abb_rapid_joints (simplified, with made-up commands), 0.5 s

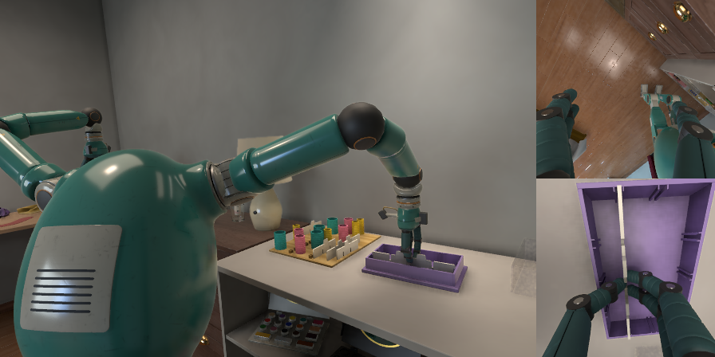R joints 96 135 -109 97 112 -58 3, 229 -677 53, 5 -3 -100, 87 -49 6, 0, tips 0 -8 144, 12 7 146, -12 7 146. L joints 31 124 12 107 -52 97 -60, 376 379 300, 0 0 -100, 0 -100 0, 126, tips 0 75 145, 12 -74 147, -12 -74 147. Torso joints 408. Base. Camera -668 -456 404, 98 18 -12, 17 -98 -7
T_ROB_R: MoveAbsJ [95.6,135.0,-109.0,96.7,111.7,-58.4,3.4], v10, fine, tool0;
T_ROB_R: g_MoveTo 0.0;
T_ROB_R: Set_thumb [0.0,-7.5,144.4];
T_ROB_R: Set_index [11.5,6.8,145.8];
T_ROB_R: Set_middle [-11.5,7.0,145.9];
T_ROB_L: MoveAbsJ [31.5,124.5,12.3,106.8,-52.5,97.1,-60.1], v10, fine, tool0;
T_ROB_L: g_MoveTo 126.1;
T_ROB_L: Set_thumb [0.0,75.1,145.4];
T_ROB_L: Set_index [11.5,-74.1,146.5];
T_ROB_L: Set_middle [-11.5,-74.1,146.5];
Set_torso [408.4];
Set_base [0.0,0.0,0.0];

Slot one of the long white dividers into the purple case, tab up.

T_ROB_R: MoveAbsJ [95.6,133.4,-111.7,96.2,112.1,-55.4,3.2], v30, fine, tool0;
T_ROB_R: Set_thumb [0.0,16.2,130.1];
T_ROB_R: Set_index [11.5,-10.9,136.3];
T_ROB_R: Set_middle [-11.5,-10.7,136.4];
T_ROB_L: MoveAbsJ [31.0,125.0,12.6,106.7,-52.2,96.8,-60.2], v10, fine, tool0;
Set_base [-0.1,0.0,0.0];
